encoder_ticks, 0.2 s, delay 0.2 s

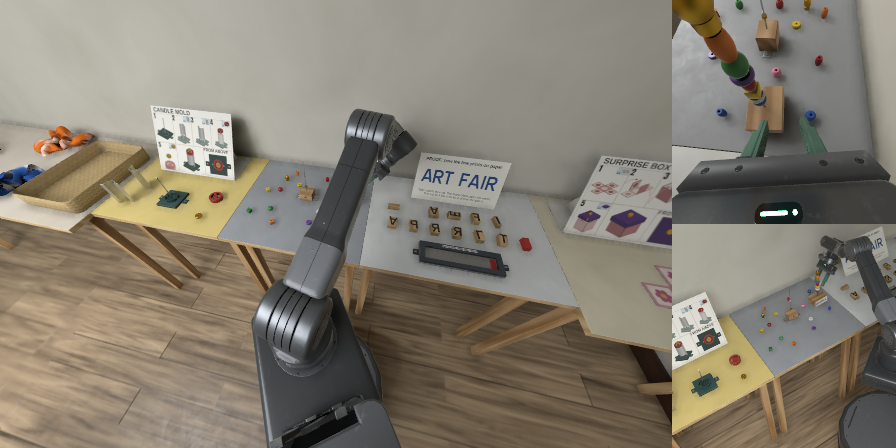R joints 44 72 35 35 89 63, 587 -413 90, 24 57 -79, 92 -40 -1, 44. Torso joints 497. Base. Camera -96 -30 733, 59 -22 -77, -35 -94 0
2554,2869,2444,2447,3061,2770,44,497,0,0,2048

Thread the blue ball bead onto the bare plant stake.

2524,2938,2351,2490,3029,2858,44,497,0,0,2048
